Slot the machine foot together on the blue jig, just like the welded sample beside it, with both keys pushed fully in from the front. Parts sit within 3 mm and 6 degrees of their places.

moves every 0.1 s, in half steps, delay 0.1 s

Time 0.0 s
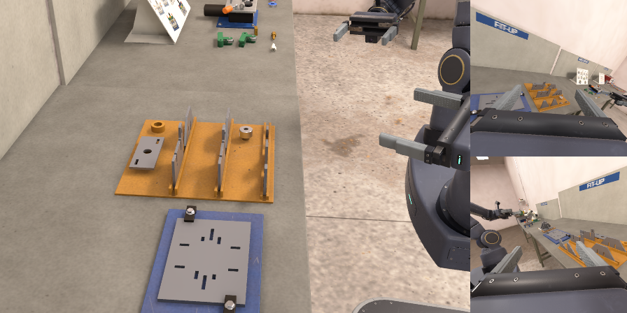C533 R579620575449507414415513551110e645555593 L566602445423507564560474575110e657555454

hold
B501503501
B505511503
B511521505
B517532507
L495502494 B521541509
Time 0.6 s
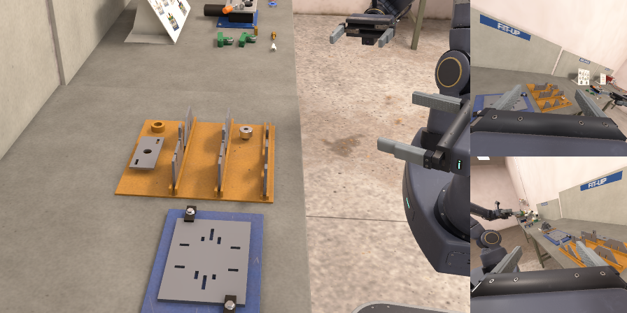C533 R574620569450507414415513550110e642555589 L563602439423507563559474576110e655555450

B524550512
B526554513
B529559514
B530561514
R498498496 B529560514
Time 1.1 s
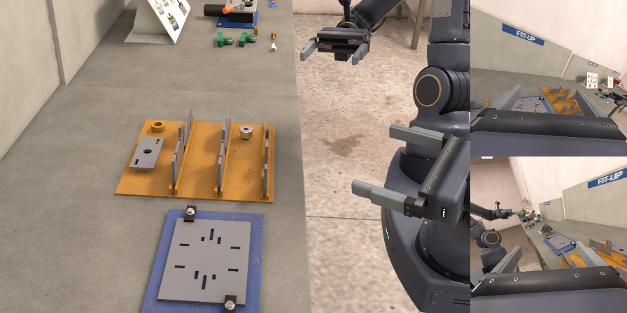C533 R550620537455507411412513546110e615555559 L545602407420507559556474579110e636555421

B528557514
B526552513
B523546511
B519538509
R503500503 B514529507
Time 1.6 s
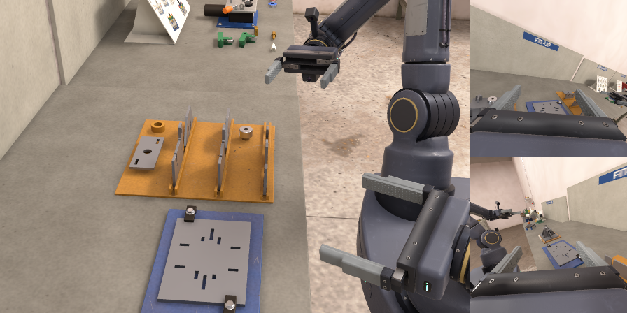C533 R531620509459507409410513542110e595555535 L532602379417507555552474581110e622555398

B509519505
hold
hold
hold
hold
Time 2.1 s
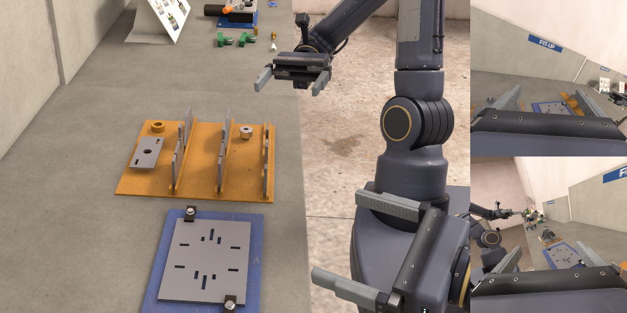C533 R528620505459507409410513541110e592555530 L530602374417507555552474582110e620556393

hold
R487504501512498497495
R478510504526496495489
R471514504532494494500
R469516504536494492483
